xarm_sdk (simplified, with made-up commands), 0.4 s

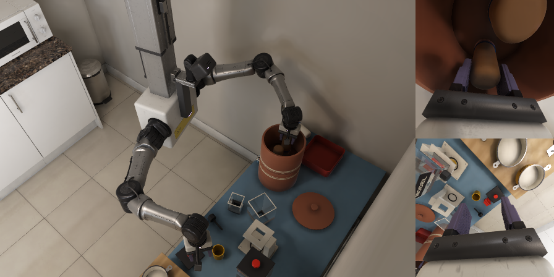R 511 -626 1118, 9 -11 -99, -77 -64 0, 58. L 610 126 995, 0 0 -100, -100 2 0, 48. Base. Camera 816 -1029 2432, -31 54 -78, 89 45 -5
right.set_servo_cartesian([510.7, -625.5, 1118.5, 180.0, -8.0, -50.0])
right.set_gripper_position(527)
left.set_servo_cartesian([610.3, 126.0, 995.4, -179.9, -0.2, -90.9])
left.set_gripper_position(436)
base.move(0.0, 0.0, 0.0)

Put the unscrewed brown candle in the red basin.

right.set_servo_cartesian([510.8, -625.5, 1118.4, 180.0, -8.0, -50.0])
left.set_servo_cartesian([611.2, 124.9, 996.9, -179.9, -0.2, -91.1])
left.set_gripper_position(349)
